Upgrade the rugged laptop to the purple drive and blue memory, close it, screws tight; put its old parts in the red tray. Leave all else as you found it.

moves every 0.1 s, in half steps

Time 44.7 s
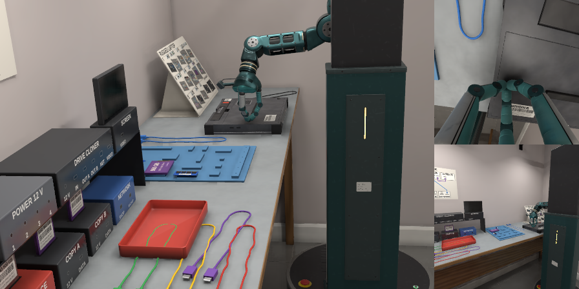C519 R512643729500600501549499587001t500491653i508504652m492505653e582571735

R500508500498392498500
R500508500498392498500
R500508500498392498500m502499500
R500508500500392498500
R500508500500394498500t500502499
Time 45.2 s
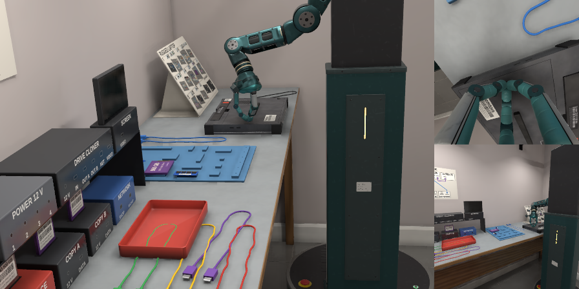C519 R512643730499600500443499582001t500491653i507504652m492505652e563561736

R500508500500394498500
R500508500500392498500m502499499
R500508500500392498500
R500508500500392498500
R500508500500392500500m503498500
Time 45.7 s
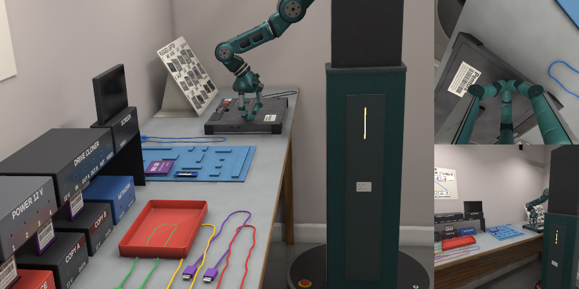C519 R512643729500600500400500496001t500491653i507504652m492504652e551553730

R502508500500394500500
R502508500500394500500
R502508500500392500500t500503499
R502508500502392500500
R502510498502392500500i499499500m502499499
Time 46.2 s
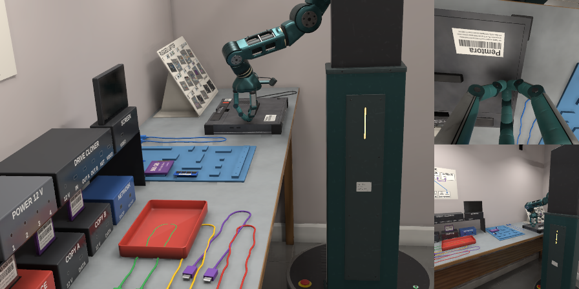C519 R512643730500600499449499414000t500491653i508505653m493504653e564562724

R502510498502392500500
R502510500500392500500
R502510500500392500500
R502510500500394500500i498499500
R502510500500394500500
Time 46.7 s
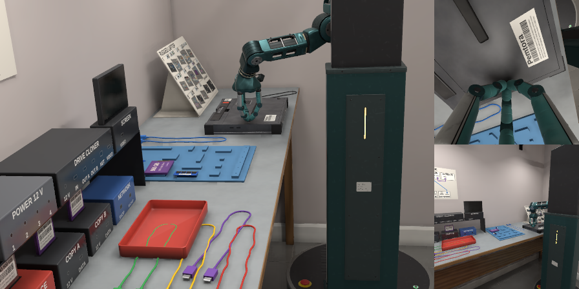C519 R512643729501600499546499411000t500491653i508505653m493504653e583571726

R502510500500392502500
R502510500500396502500m501499499
R502510500500406502500t500503498
R502510502500418502500
R500510502500450502500i498499499
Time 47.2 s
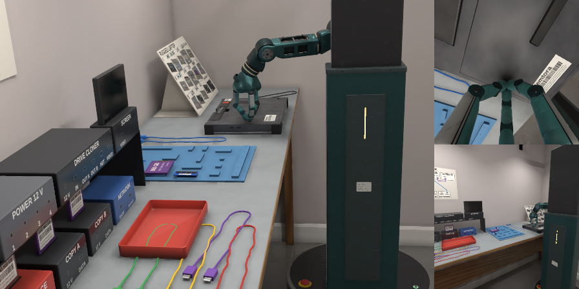C519 R512643729500600500598500482000t500492652i507504653m493504653e594574730

hold
Rm502499499
hold
R500508500t500503499
R500502500
R500496500498506498500i497498500
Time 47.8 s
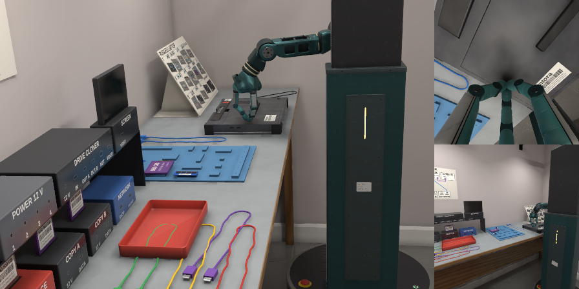C519 R512643729500600500599500489001t500492652i508504653m492504652e595574730

R502496500498536498500t500502499
R500498500500566500500t500501500i498499499m501500500
R500498500502586500500t500499500i500500499
R498498500502598500500t500500499
R498500498500604500500t500501500
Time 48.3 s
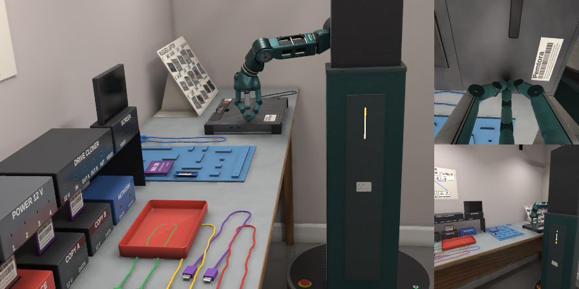C519 R513642730500600500574499433002t500491653i508505653m492504653e589573728

R498500498500606500500t500501500
R498500500500606498500
R498500500500608498500
R500500500500606498500
R500500500500606498500
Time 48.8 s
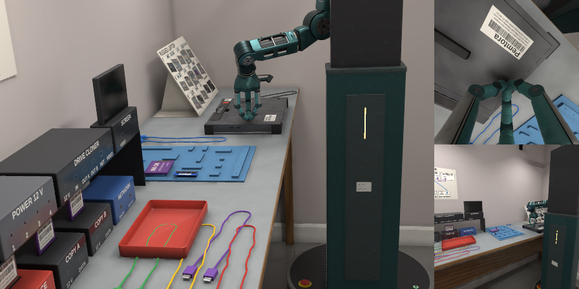C519 R512642730500600500483500402002t500491653i508505653m492504653e572566724

R500498500500606498500
R500498500500606498500
R500500500498606500500
R500500500498606500500
R500500500498606498500
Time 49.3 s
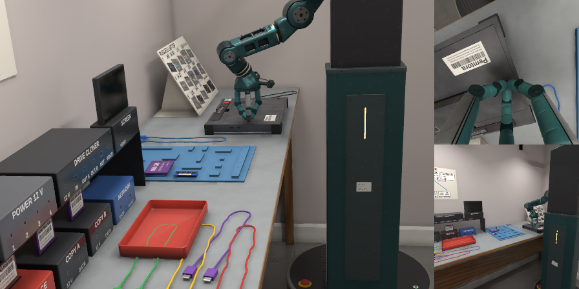C519 R512643729500600500407500462002t500491653i508505653m492504653e556556727

R500498502500606500500
R500498502500606500500
R500500500498604500500
R500500500498604500500
R500500502500606500500
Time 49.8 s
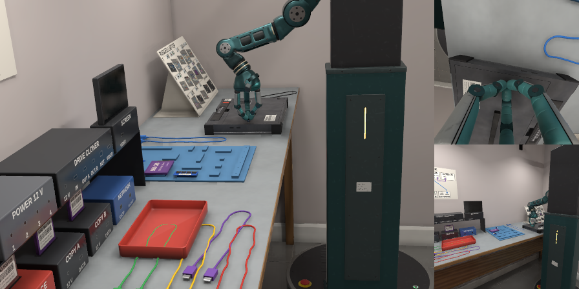C519 R512642729500600500419500558002t500491653i508505653m492504653e558558735

R502502502500606500500
R502502500500606502500
R502500500500606502500
R502500500500604500500
R502500500500604500500
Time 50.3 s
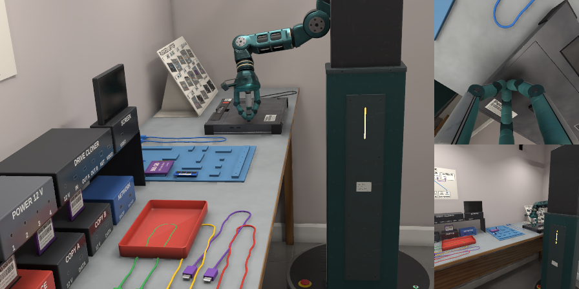C519 R512642730501600500505500600002t500491653i508505653m492504653e575568736

R502502500502606502500
R502502500502606502500
R500500498500604500500
R500500500502600500500
R500500500502592500500
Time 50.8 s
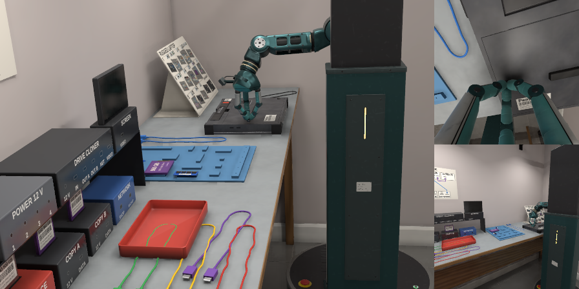C519 R512642730501600499582499558002t500491653i508505653m492504653e591573732

R500500500502580502500
R500500498502550502500
hold
hold
hold
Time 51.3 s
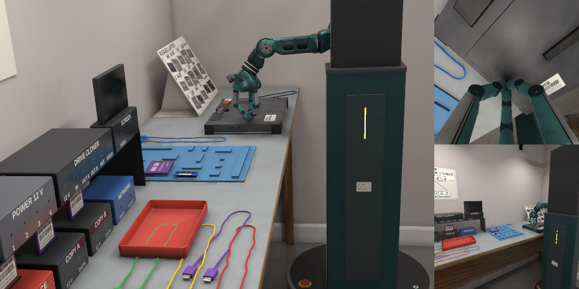C519 R512642729500600500599500513002t500491653i508505653m492504653e595574731

R500508500
R500514500500494500500
R502510500500464500500
R502508500500432498500
R500508500500412498500i499499500
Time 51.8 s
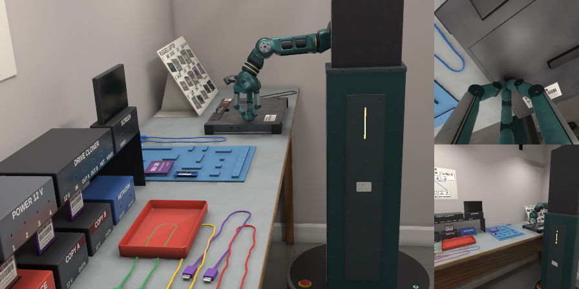C519 R512643729500600501592500539001t500491653i508505652m492504653e593573732

R500508502498400498500
R500508502498394500500
R500508500498394500500
R500508500498392500500
R500508500498392498500i498499500
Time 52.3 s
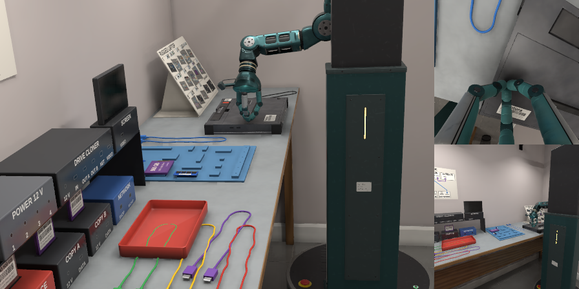C519 R512643729499600501520500598001t500491653i508504653m492505653e579569736

R500508500498392498500
R500508500498392498500
R500508500500392498500
R500508500500392498500m502499500
R500508500498392498500t500501499
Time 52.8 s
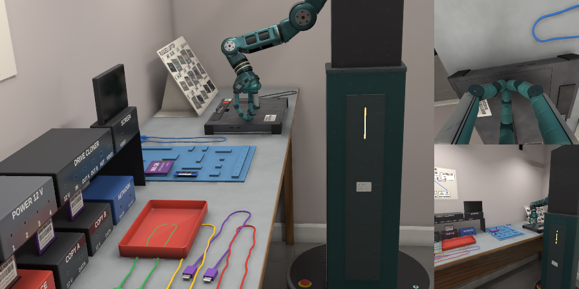C519 R512643730499600500428499569001t500491653i507504653m492505653e560559736

R502508500498394498500
R502508500500394498500t500502499
R502508498500392498500
R502508498500392500500
R502508498500392500500m502499499
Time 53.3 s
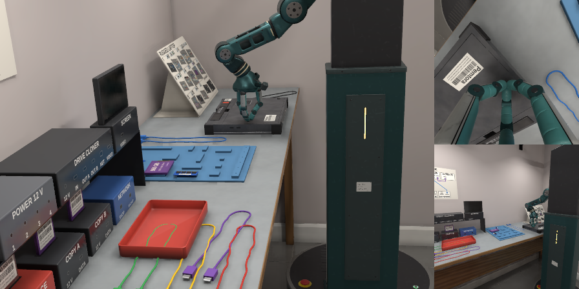C519 R512643730500600499403499477001t500491653i507504653m493504653e553554728

R502508498502392500500
R502508498502392498500i498499499
R502508500500394498500t500503499
R502508500500394500500
R502508500502392500500
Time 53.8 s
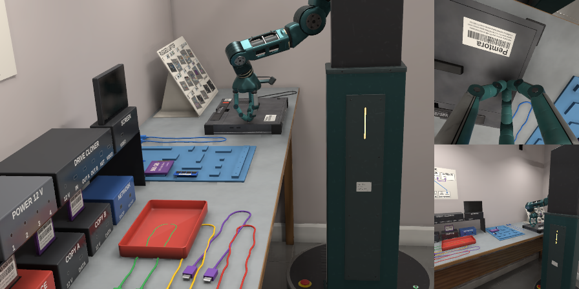C519 R512643729500600499468499405001t500491653i508504653m493504652e568564724

R502508500502392500500
R502508500500392500500
R502508500500392500500
R502508500500394500500
R502508500500394502500
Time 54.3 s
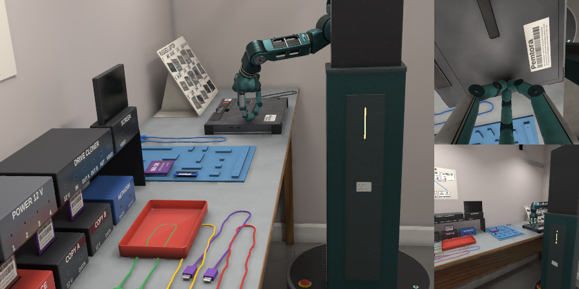C519 R512643729501600500563499422001t500492653i508504653m493504652e586572727

R502508500500398502500
R504508501500406500500
R502508500498418500500
R500508502498450502500
R502508502500482502500
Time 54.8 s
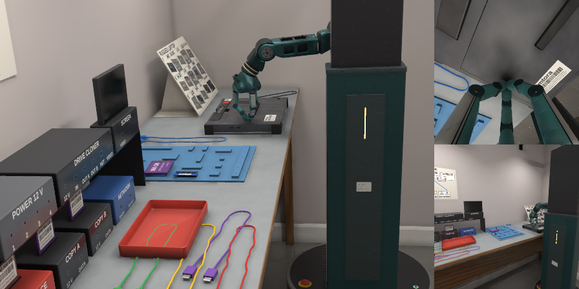C519 R512643729500600500599500488001t500492652i508504652m493504652e594574730

Ri497498499
hold
hold
R502502500
R502496500500506498500
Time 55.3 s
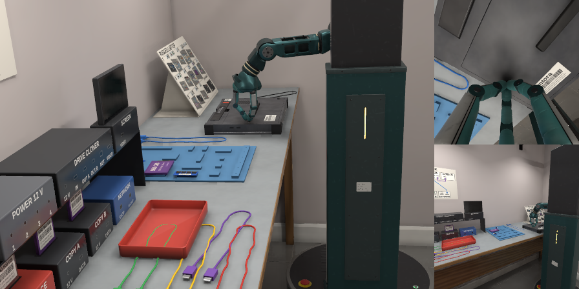C519 R512643729500600500599500489001t500492653i507504653m492504653e595574730

R502496500500536498500t500501500m502499500
R500498500500566500500i499500500m501500500
R500498500500586500500t500500499
R498498498500598500500t500500499
R498500498500606500500i500500499
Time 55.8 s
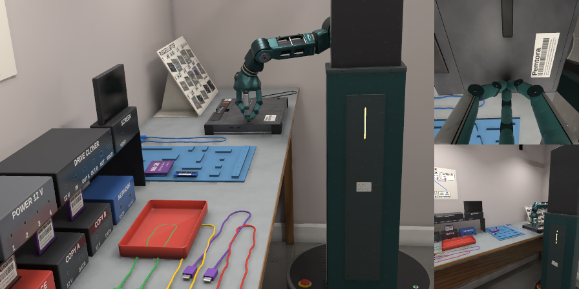C519 R513642729500600499567499426002t500491652i508504653m492504653e590573728

R496500499500606500500t500501500
R496500499500606498500
R498500500500606498500
R500500500500606498500
R500500500500606498500
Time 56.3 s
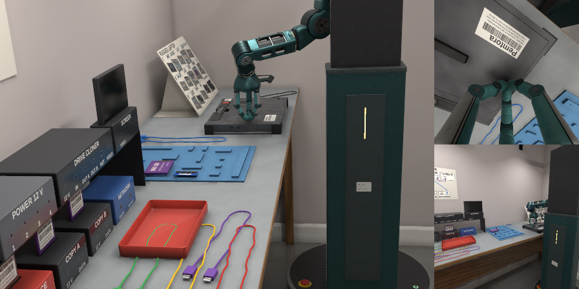C519 R512643730500600500473499404002t500491653i508505653m492504653e572566724

R500498498500606498500
R500498500500606498500
R500500500498606498500
R500500500498606500500
R500498502500606500500
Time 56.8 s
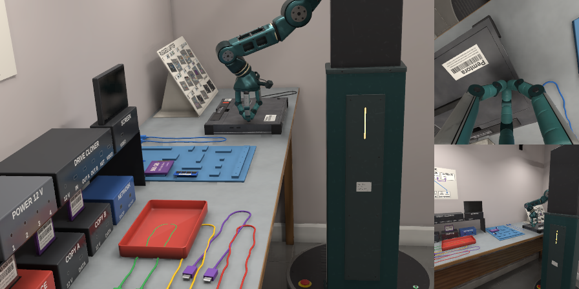C519 R512642729500600500404500472002t500491653i508505653m492504653e555556727

R500498502500606500500
R500498500498606500500
R502500500498606500500
R502502502500606500500
R500502502500606500500
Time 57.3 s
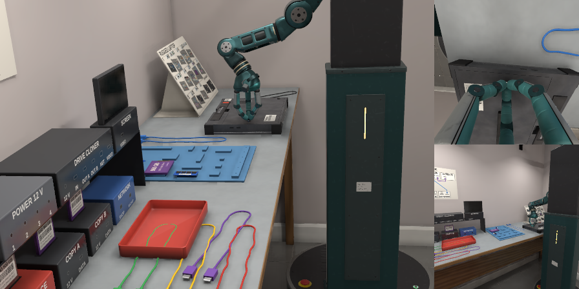C519 R512642729500600501419500558002t500491653i508505653m492504653e558558735

R500500500500604502500
R500500500500604502500
R502500500500606500500
R502500500500606500500
R502502500500606502500
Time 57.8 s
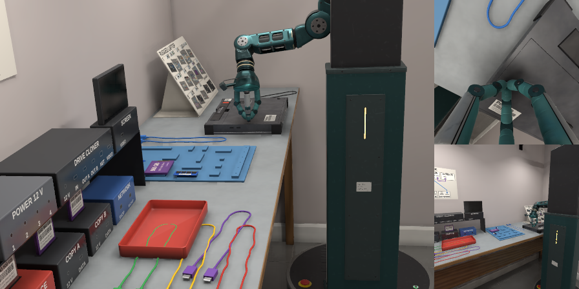C519 R512642729501600500505500600002t500491653i508505653m492504653e575568736

R502506500500606502500
R502508500502606502500
R502508500502604500500
R502508500502600500500
R502508500502592500500i499499500
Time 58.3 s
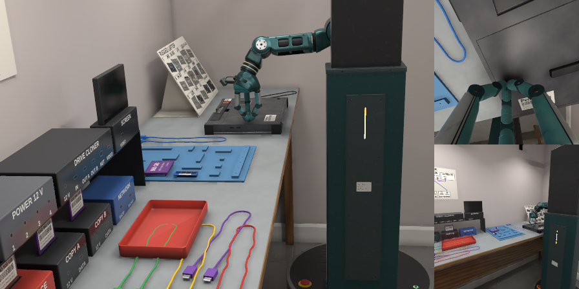C519 R512643730501600499587499550001t500491653i508505652m493504653e591573732

R500508500502580500500
R500508500502548500500i498499500
R500508500502516500500
hold
hold
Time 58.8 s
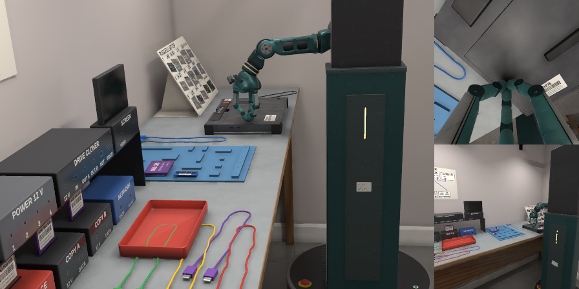C519 R512643729500600499599500513001t500491653i508505653m493504653e594574731

R502508500502464498500t500501499i498499499
R502508500502428498500
R500508502502408500500t500502499i497498499
R500508502500398500500
R500508500500394500500m501500499
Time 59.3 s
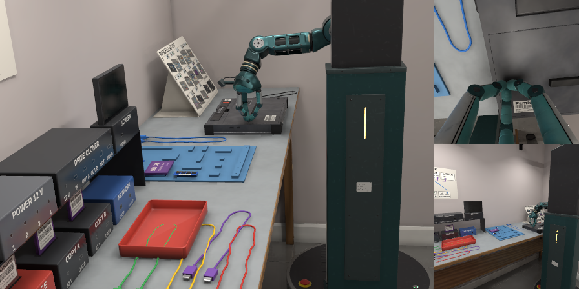C519 R512643730500600500566500575001t500491652i508504653m492504653e589573733

R500508500500392500500
R500508502500390498500
R500508500500390498500
R502508500500390498500t500502500
R502508500500390498500m502499500
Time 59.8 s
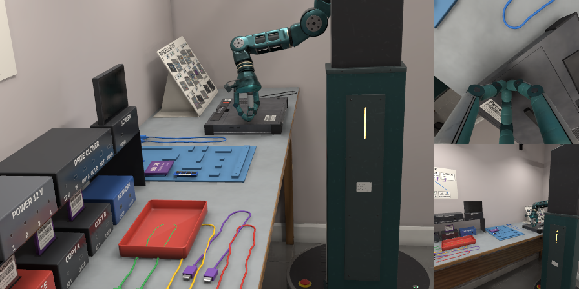C519 R512643730499600500471499596001t500491653i507504653m492505652e571566737

R502508500500392498500
R502508500500392498500
R502508500501390496500t500502499
R502508500501390496500m502499500
R502508498500390498500
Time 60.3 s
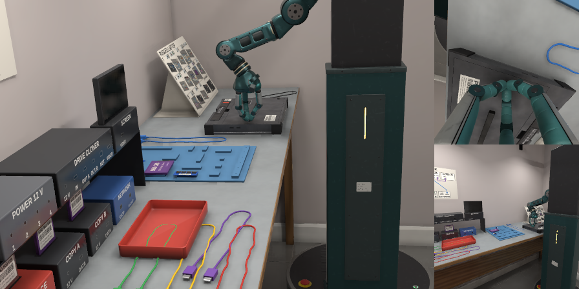C519 R512643730499600500404499527001t500491653i507504653m492504652e554555733

R502508498500390498500
R502508500500392498500
R502508500502392498500m502499500
R502508500502390498500
R502508500502390498500
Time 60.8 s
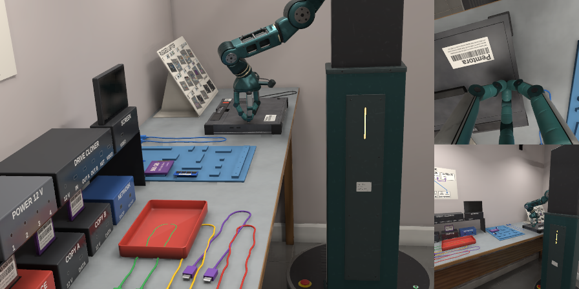C519 R512643729500600499426499433000t500491653i507504653m493504653e557557726

R502508500502392500500
R502508500502392500500t500503498
R502506500502392498500i497498498
R502506500502390498500m502499499
R502504500502390500500
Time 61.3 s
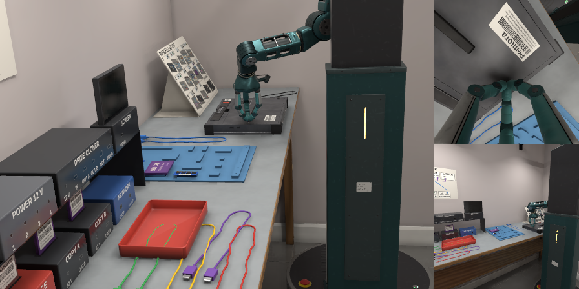C519 R512643729500600499517499402000t500492652i508504653m493504653e576568724

R502504500502392500500
R502502500502392500500
R502500502500392500500
R502500502502396500500t500502500m501500500
R502498502502406502500t500501500i499499500
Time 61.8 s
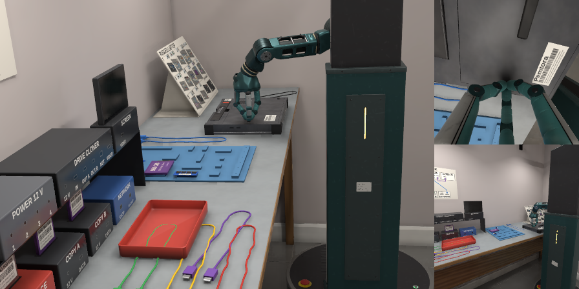C519 R512643729501600499588499452000t500492652i507504652m493504653e592573729

R502494502500420502500m500500499
R500488502500450502500t500500499i499500500m500500499
R498482502
R500476502
R502472500t500501500
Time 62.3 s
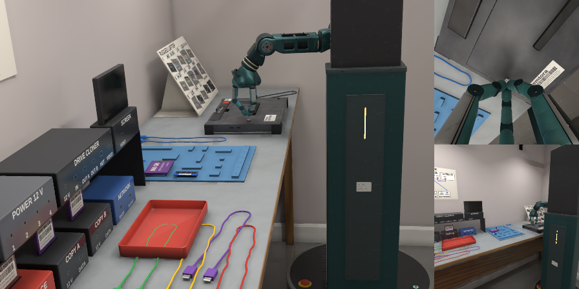C519 R512638730500600500599500489002t500491652i508504653m492505652e595574730

R502480500
hold
hold
hold
R498502516500540500500
R495502530500580498500
